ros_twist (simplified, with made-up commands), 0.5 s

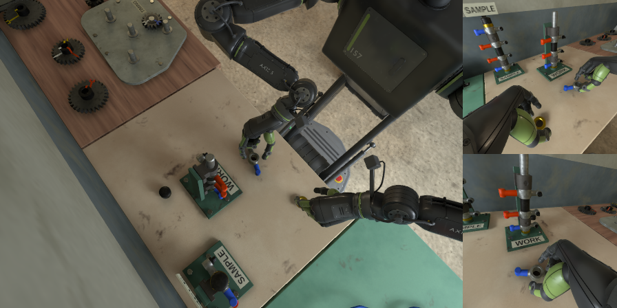R 412 -36 29, 31 38 -87, 77 -63 0, 27, tips 15 18 124, 15 76 125, 6 43 74, -10 41 66, -21 39 60. L 381 143 54, -12 -48 -87, -97 25 0, 28, tips 15 -17 124, 15 -77 125, 6 -44 74, -10 -40 66, -21 -39 59. Camera 688 134 796, -27 -26 -93, -78 62 6

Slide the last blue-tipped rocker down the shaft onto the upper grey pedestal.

right_twist: {linear: {x: -0.001, y: 0.001, z: -0.011}, angular: {x: 0.00, y: 0.00, z: 0.00}}
right_gripper: {position: 0.014}
right_thumb: {thumb_x: 0.000, thumb_y: 0.011, thumb_z: 0.000}
right_index: {index_x: 0.000, index_y: -0.012, index_z: 0.000}
right_middle: {middle_x: 0.000, middle_y: 0.000, middle_z: 0.000}
right_ring: {ring_x: 0.000, ring_y: 0.000, ring_z: 0.000}
right_little: {little_x: 0.000, little_y: 0.000, little_z: 0.000}
left_twist: {linear: {x: 0.000, y: 0.000, z: 0.000}, angular: {x: 0.00, y: 0.00, z: 0.00}}
left_gripper: {position: 0.028}
left_thumb: {thumb_x: 0.000, thumb_y: 0.000, thumb_z: 0.000}
left_index: {index_x: 0.000, index_y: 0.000, index_z: 0.000}
left_middle: {middle_x: 0.000, middle_y: 0.000, middle_z: 0.000}
left_ring: {ring_x: 0.000, ring_y: 0.000, ring_z: 0.000}
left_little: {little_x: 0.000, little_y: 0.000, little_z: 0.000}
